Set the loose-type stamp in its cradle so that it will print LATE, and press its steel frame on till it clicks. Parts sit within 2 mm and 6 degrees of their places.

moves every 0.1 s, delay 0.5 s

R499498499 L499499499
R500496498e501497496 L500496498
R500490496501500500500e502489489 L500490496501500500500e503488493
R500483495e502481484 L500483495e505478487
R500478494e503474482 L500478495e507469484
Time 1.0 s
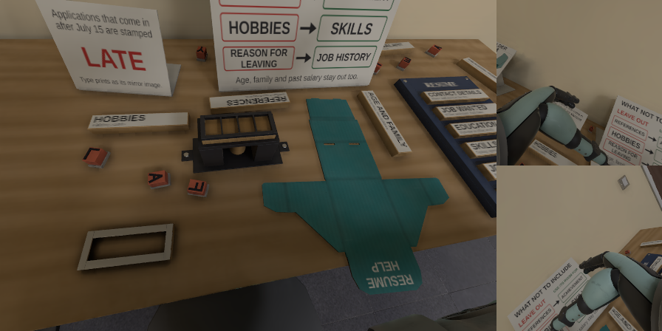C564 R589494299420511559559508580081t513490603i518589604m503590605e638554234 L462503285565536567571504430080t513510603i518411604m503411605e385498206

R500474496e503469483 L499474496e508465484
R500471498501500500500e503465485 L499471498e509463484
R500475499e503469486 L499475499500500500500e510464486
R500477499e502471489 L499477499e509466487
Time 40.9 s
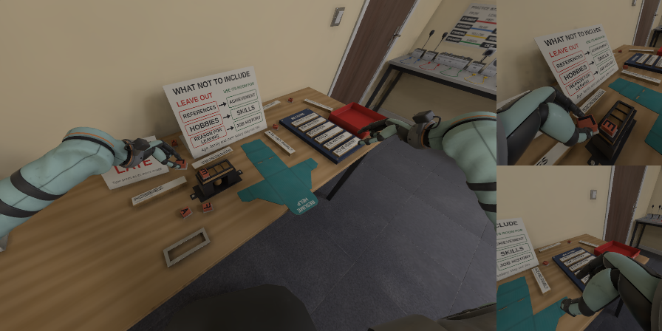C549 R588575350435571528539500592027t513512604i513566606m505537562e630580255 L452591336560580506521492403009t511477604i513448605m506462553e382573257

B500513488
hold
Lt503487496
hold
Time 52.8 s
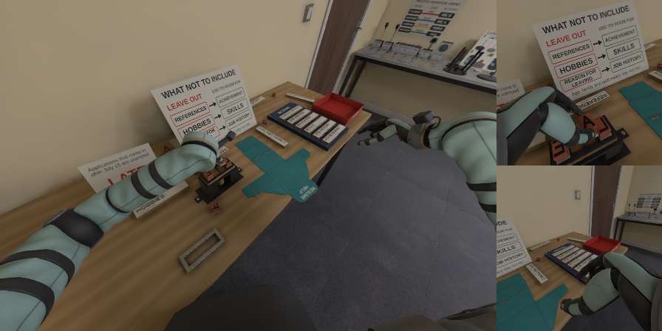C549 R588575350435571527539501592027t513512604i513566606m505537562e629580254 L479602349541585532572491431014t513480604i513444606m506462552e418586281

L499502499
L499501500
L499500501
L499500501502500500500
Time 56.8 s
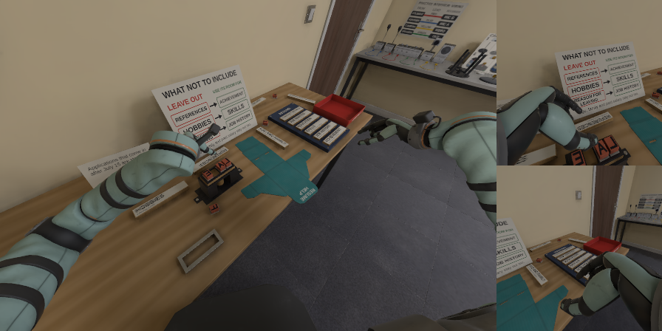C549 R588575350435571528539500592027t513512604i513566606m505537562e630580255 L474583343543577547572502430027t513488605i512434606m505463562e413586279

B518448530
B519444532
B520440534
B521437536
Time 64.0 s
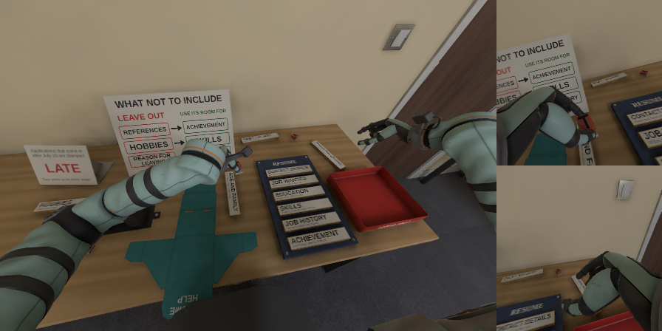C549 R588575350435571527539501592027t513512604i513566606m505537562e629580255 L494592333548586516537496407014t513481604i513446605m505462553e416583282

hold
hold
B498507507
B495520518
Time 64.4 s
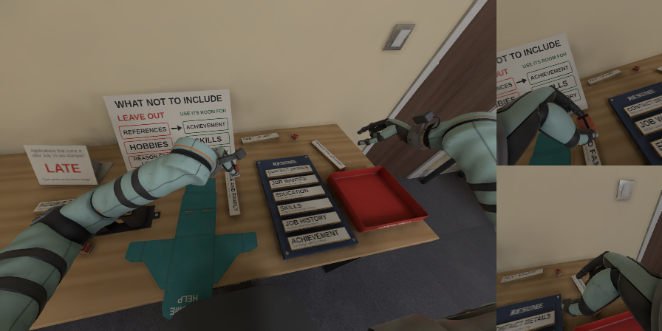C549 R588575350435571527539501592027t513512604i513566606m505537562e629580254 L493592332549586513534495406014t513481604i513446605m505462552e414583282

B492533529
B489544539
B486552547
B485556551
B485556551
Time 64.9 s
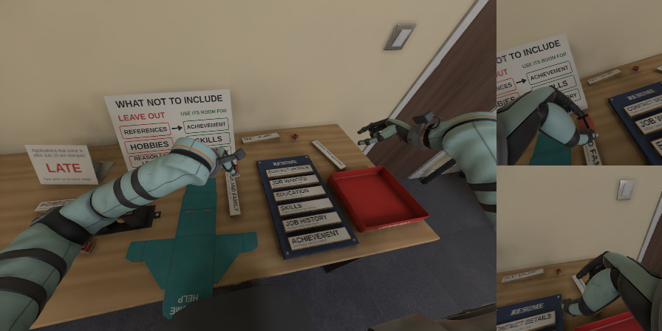C549 R587576350434570527539501592027t513512604i513566606m505537562e625579254 L492592331548587513534495406014t513481604i513446605m505462552e410583279

B485553548
B487546541
B491536532
B495523521
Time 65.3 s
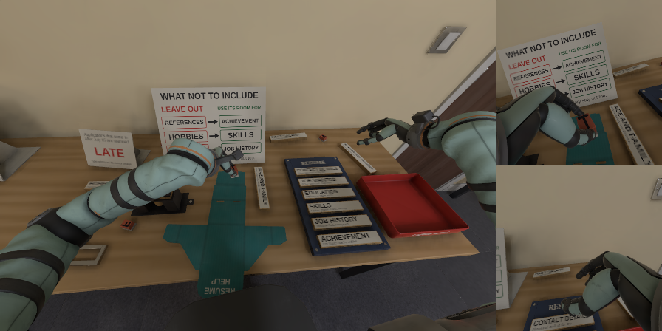C549 R587575350435571527539500592027t513512604i513566606m505537562e626579255 L492592331549586513534495406014t513481604i513446605m505462552e410583278

B498510509
hold
hold
hold
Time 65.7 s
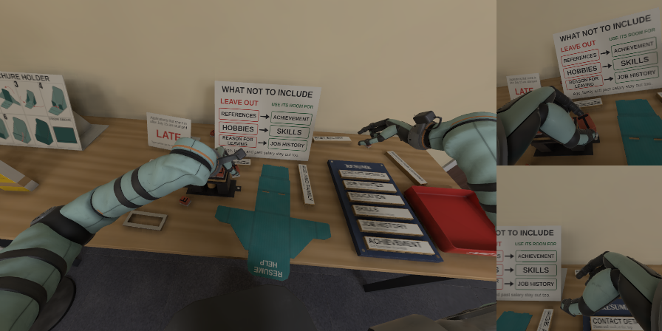C549 R588575350435571528539500592027t513512604i513566606m505537562e629580256 L494592332549586513534495406014t513481604i513446605m505462552e414583281

hold
hold
hold
hold
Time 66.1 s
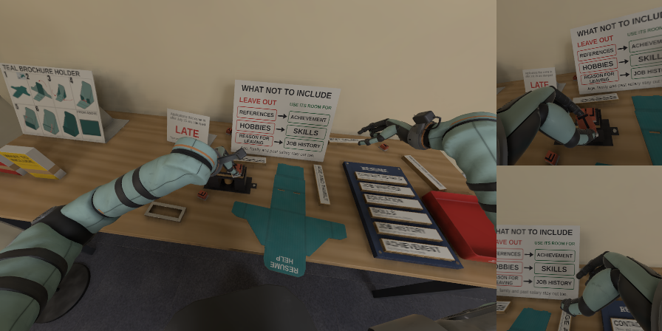C549 R588575350435571527539501592027t513512604i513566606m505537562e630580254 L493592332549586513534495406014t513481604i513446605m505462552e415583282

hold
L493498500499507501500
L484497503497515503500
L480496516497517503500
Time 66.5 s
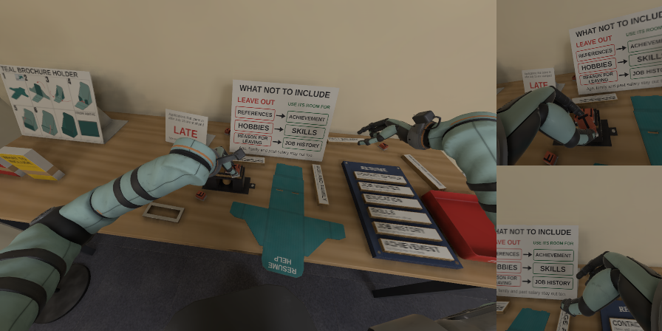C549 R588575350435571528539500592027t513512604i513566606m505537562e630580255 L493592332549586513534495406014t513481604i513446605m505462552e415583282

L479497529498517502500
L482502534498517502500
L486509531498517502500
L490518521499513502500t502485496
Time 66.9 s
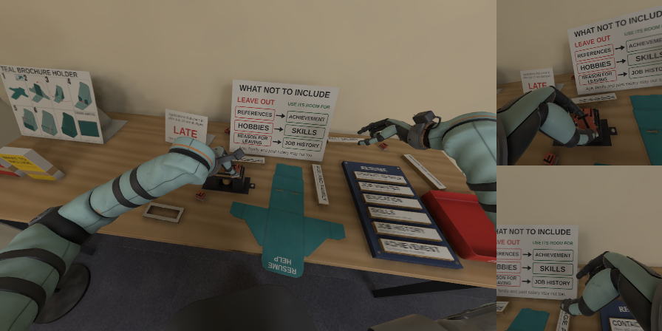C549 R588575350435571527539501592027t513512604i513566606m505537562e629580254 L491592332548587508527494404014t513481604i513446605m505462552e410581281

L494522511500508501500
L497515504
L498504500501501500500
hold
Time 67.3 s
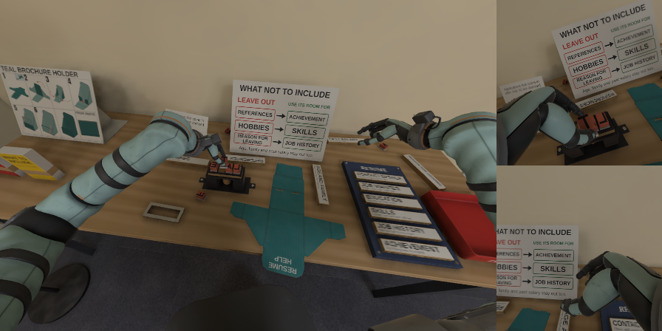C549 R588575350435571527539501592027t513512604i513566606m505537562e630580254 L483593344545589492501491400014t513481604i513446605m505462552e409579281

hold
L500504500500500502500
L501509500500500503500
L500510500
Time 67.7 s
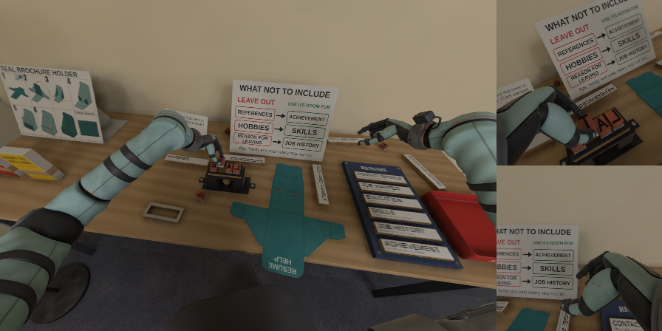C549 R588575350435571527539501592027t513512604i513566606m505537562e630580254 L481600349542590487491490401014t514481604i513446605m505462552e410581280

L499509499
L498507499
L499505499
L499503499
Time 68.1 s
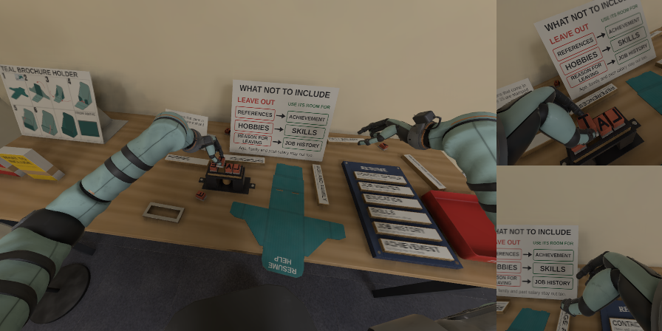C549 R588575350435571527539501592027t513512604i513566606m505537562e629580254 L481602349540591487491490401014t514481604i513446605m505462552e411582280

L500501499
L501500500
L502499500
L501499500502501497500
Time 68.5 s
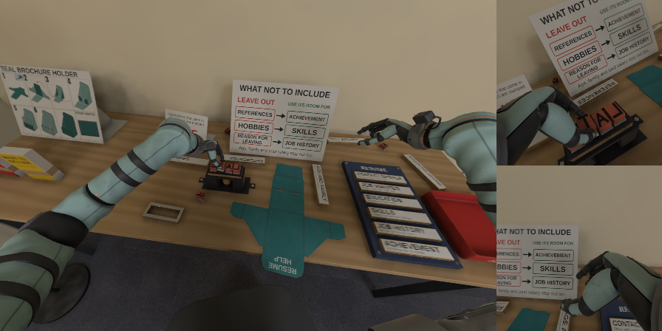C549 R588575350435571527539501592027t513512604i513566606m505537562e629580254 L481606349540591487491490401014t514481604i513446605m505462552e411584279

L499500499504501494500
L497502498505500492500i502513496
L496503498505500490500
L497503498504500491500
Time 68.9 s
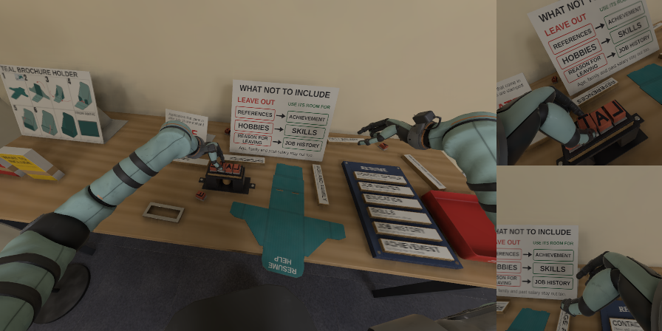C549 R588575350435571527539501592027t513512604i513566606m505537562e629580254 L481607349540591487491490401014t514481604i513446605m505462552e412584279

L498502498503500494500
L498501498
hold
L500500499
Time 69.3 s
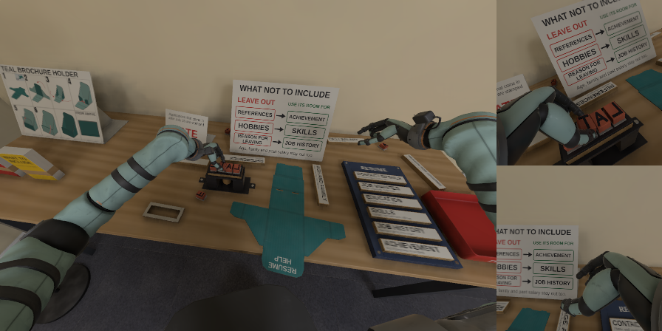C549 R588575350435571527539501592027t513512604i513566606m505537562e630580255 L481608350548587492489497401014t514481604i513446605m505462552e409589275

hold
Lt501489498i501510497
Lt500496499i500504499
Lt500501500i500499500
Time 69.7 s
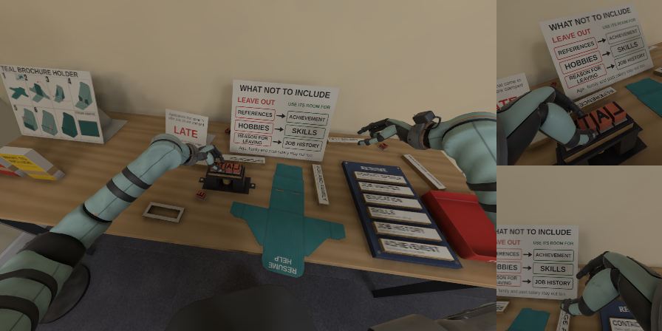C549 R588575350435571527539501592027t513512604i513566606m505537562e630580255 L480609349554584495489501401014t514481604i513446605m505462552e409592272

Lt500501500i500499500
Lt500502500i500498500
Lt500502500i500498500
L499497498t500505500i500493500m500500502
L494484498500501501500t500510500i500487500m500501505
L488470496500501503500t500514500i500483500
L479467490501501505500t499514500i500485500m500500505
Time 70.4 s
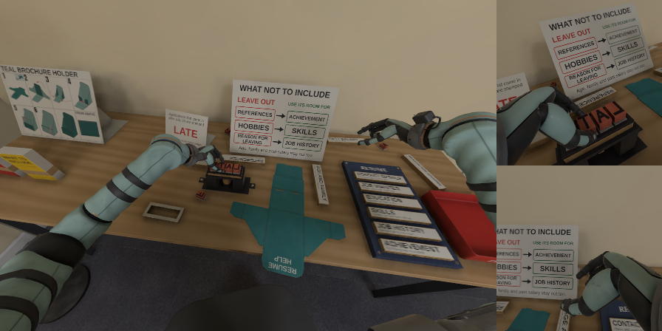C549 R588575350435571527539501592027t513512604i513566606m505537562e629580254 L480609349554584495489501401018t514483604i513444605m505462552e409592272

L470473483501501506500t499508500m500500505e477485493
L464485477501501507500t500502500
L461498473500501507500m500500503
L461505472500501507500
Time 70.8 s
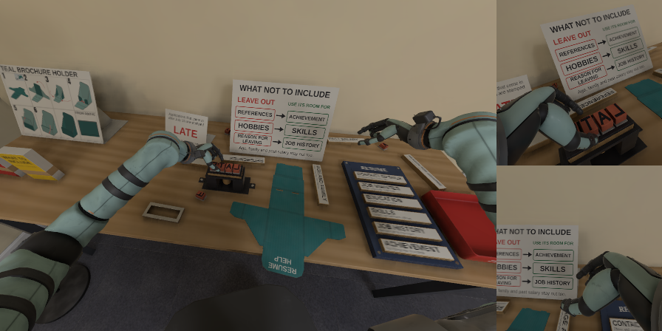C549 R588575350435571527539501592027t513512604i513566606m505537562e629580254 L478603348552585494488501401033t513493604i513431606m505463556e406588273

L461509472500501507500
L462512472500502506500
L462514473500502506500
L463516474500501506500e481500464
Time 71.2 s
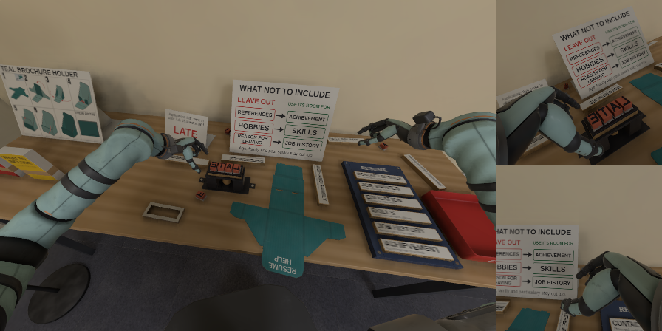C549 R588575350435571527539501592027t513512604i513566606m505537562e629580254 L463597340543590495487501401044t513500604i513422606m505463561e394583266

L465520474500501506500e485502463
L468524476500501507500e489503466
L474528480500501507500
L485529486500501506500
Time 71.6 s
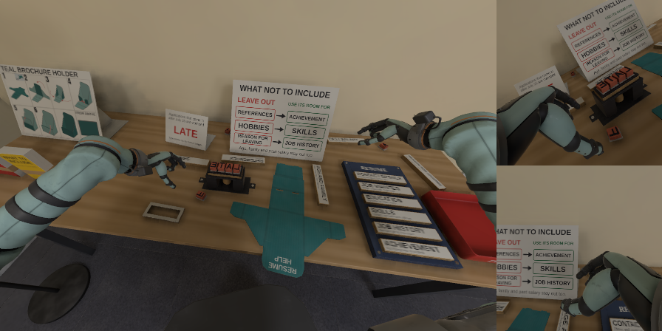C549 R588575350435571527539501592027t513512604i513566606m505537562e630580254 L447602328534594496485501401044t513499604i513422606m505463562e382582251

L494525492501501504500
L498515497
L499504499500500501500
hold
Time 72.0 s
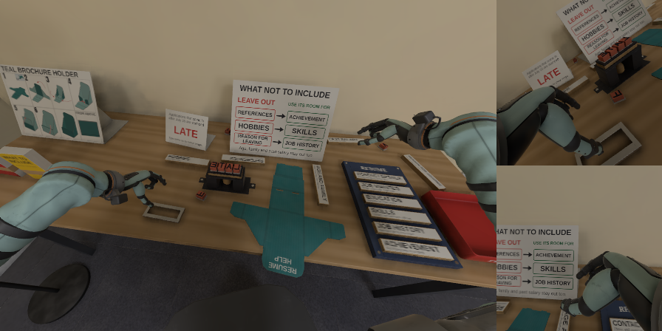C549 R588575350435571527539501592027t513512604i513566606m505537562e630580255 L433613318525597496484500401044t513499604i513422606m505463562e377583236

hold
L504513498t500499500i500501500
L507525498t500494500i500505500
L506523499t500499500i500501500
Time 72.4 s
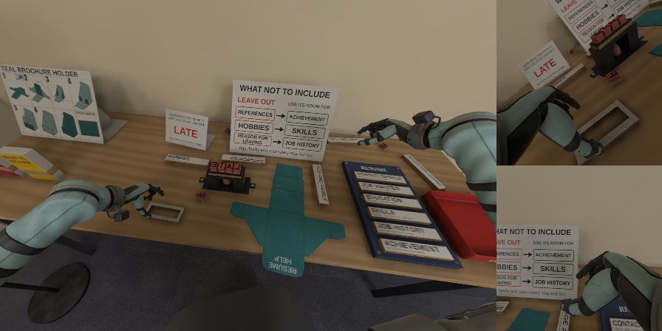C549 R588575350435571527539501592027t513512604i513566606m505537562e630580255 L431620316521598497483500401044t513499604i513422606m505463562e378586233

L504515499t500493500i500506500
L502509499t500502500i500498500
L501505499
L500502499
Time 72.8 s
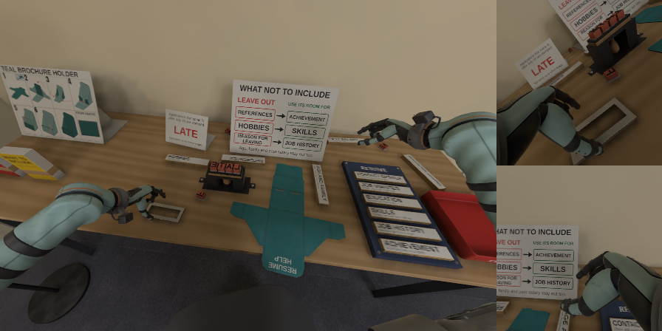C549 R588575350435571527539501592027t513512604i513566606m505537562e630580255 L432626316521598496483500401042t513498604i513424606m505463562e380590232

hold
L500499499
hold
Lt500498500i500501500
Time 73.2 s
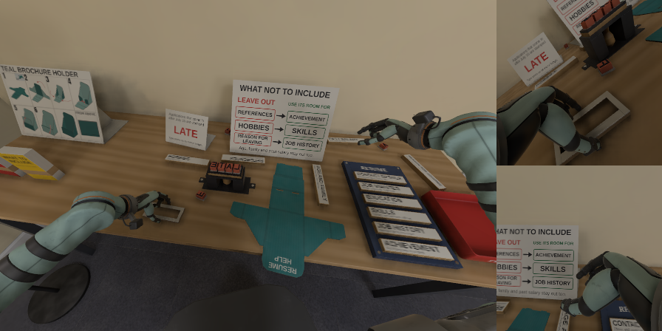C549 R588575350435571527539501592027t513512604i513566606m505537562e630580255 L434632316521598496483500401040t513496605i513425606m505463562e382593232

Lt500495500i500503500
hold
Li500504500
Lt500496500
Li500504500
Lt500496500i500504500
hold
Lt500496500i500504500
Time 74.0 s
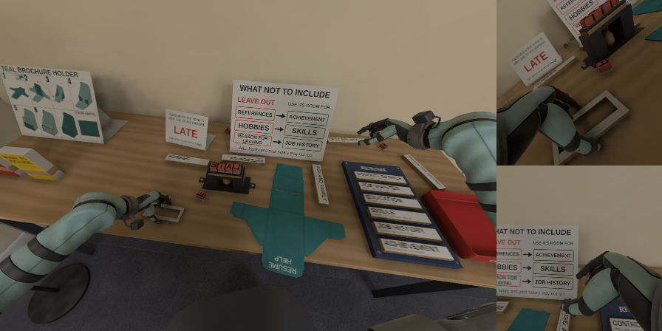C549 R588575350435571527539501592027t513512604i513566606m505537562e630580255 L434632316521598496483500401037t513494604i513426606m505463562e382593232

Lt500501500i499500500
Lt500493500i500507500m500500499
Lt500484498i501516498m500500497
L500496499t501477496i502522496
L501481500m500500497
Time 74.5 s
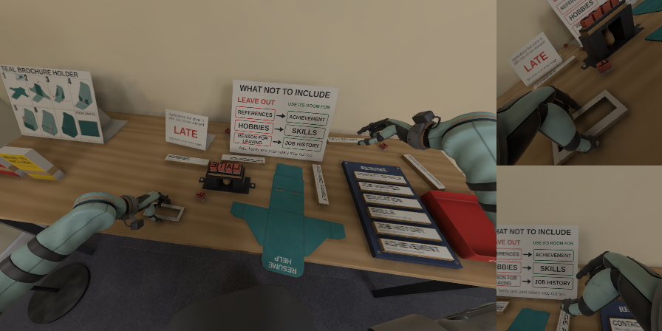C549 R588575350435571527539501592027t513512604i513566606m505537562e630580255 L434632316521598497483500401032t513491605i513429606m505463562e382593232

L503464502499500500500t501477496i502523496m500500497
L508455505
L516453509498499500500m500500497
L525459516498499500500
L533467521497499500500
L538473524497499500500t502476495m500500498e524494550
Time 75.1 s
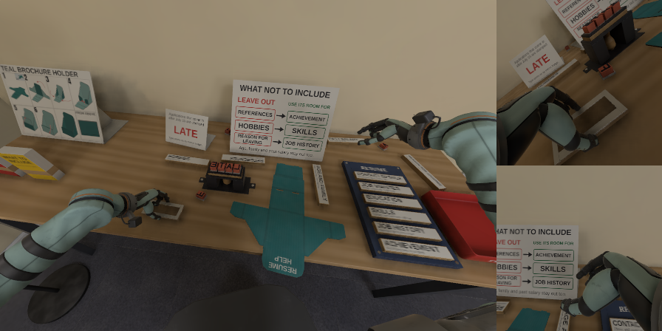C549 R588575350435571527539501592027t513512604i513566606m505537562e630580255 L435624317521598496483499401030t513489605i513431605m505463558e380589234

L540476526498499500500
L541479526499499500500
L542482525499499500500
L542485526499499500500
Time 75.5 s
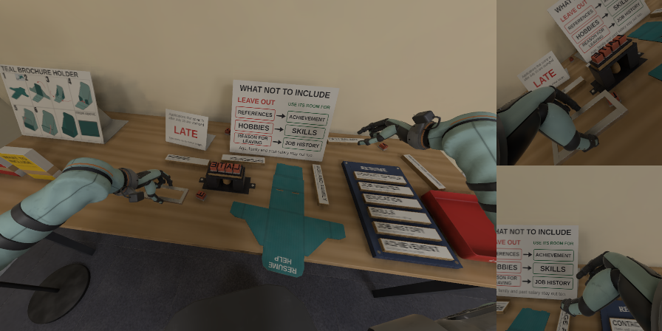C549 R588575350435571527539501592027t513512604i513566606m505537562e630580255 L445607324521598493485496401030t513490605i513431605m505463555e382581251

L542489526498499500500
L541498526498499500500
L537508523498499500500
L524519515499499500500
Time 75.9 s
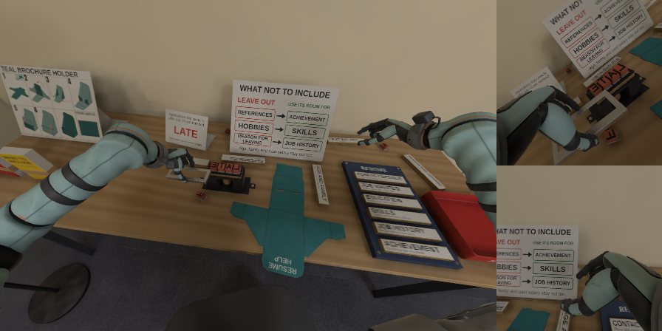C549 R588575350435571527539501592027t513512604i513566606m505537562e630580254 L463598335521597489486492401029t513489604i513431605m505463554e396577272

L511524507
L503516501501499499500
L499505498
hold
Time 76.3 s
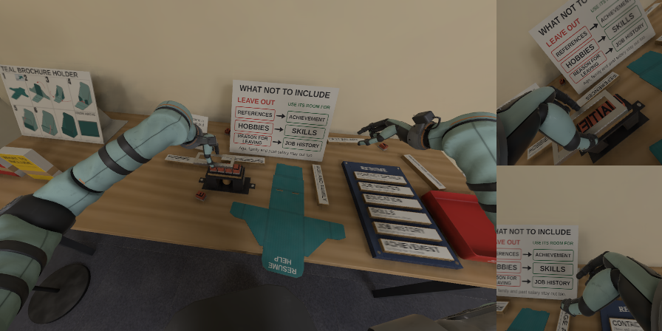C549 R588575350435571527539501592027t513512604i513566606m505537562e629580254 L481598347520597485488487402029t513489604i513431605m505463554e413574285

hold
L500499499
L500501499500500500500
L500503499499500501500
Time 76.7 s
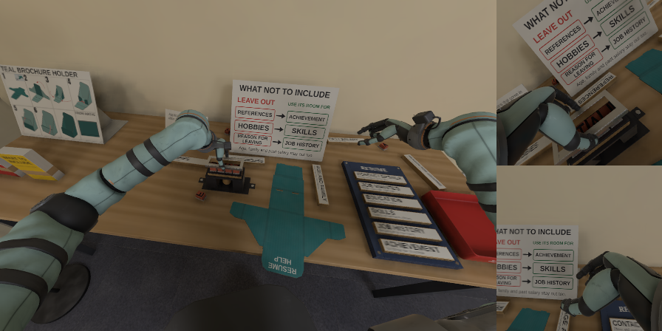C549 R588575350435571527539501592027t513512604i513566606m505537562e629580254 L484605349520597485489487401029t513489604i513431605m505463554e417577285

L500504499
L500504498499500501500
L499503498
L499501499500500501500
